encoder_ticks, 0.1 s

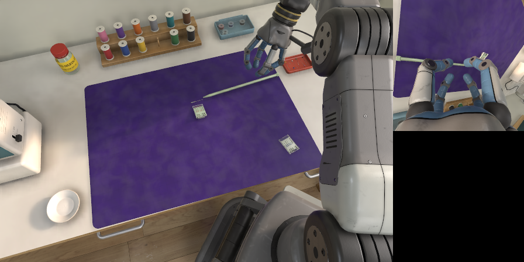R joints 64 61 48 18 91 -91, 283 -368 106, 14 44 -89, 89 34 31, 32, tips 0 -22 123, 22 0 123, 0 23 123, -22 0 123. Torso joints 150. Camera 184 100 617, 26 -39 -88, -87 -49 -4
2773,2737,2599,2258,3088,1011,32,0,-22,123,22,0,123,0,23,123,-22,0,123,150

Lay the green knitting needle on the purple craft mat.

2840,2780,2548,2326,3071,1045,32,0,-23,123,22,0,123,0,22,123,-22,0,123,150
